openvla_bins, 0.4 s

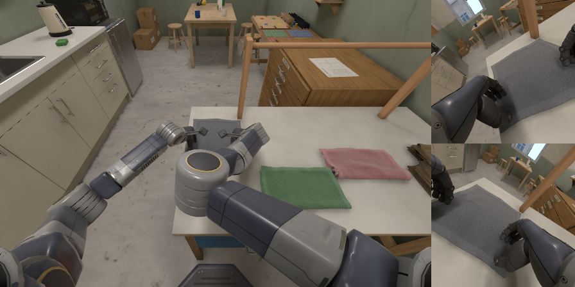R 83 15 773, -15 63 76, 0 -77 63, 38, tips 15 21 124, 21 74 125, 4 74 125, -12 74 122, -28 76 110. L -102 7 778, 15 63 77, 1 77 -63, 38, tips 15 -20 125, 21 -73 125, 4 -74 126, -12 -74 121, -27 -76 109. Base. Head 0 48. Camera 1417, 0 -67 -75

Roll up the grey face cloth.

127 131 133 128 126 128 101 128 128 128 128 128 128 128 128 128 128 128 128 128 128 128 128 130 135 128 131 128 101 128 128 128 128 128 128 128 128 128 128 128 128 128 128 128 128 128 128 128 128
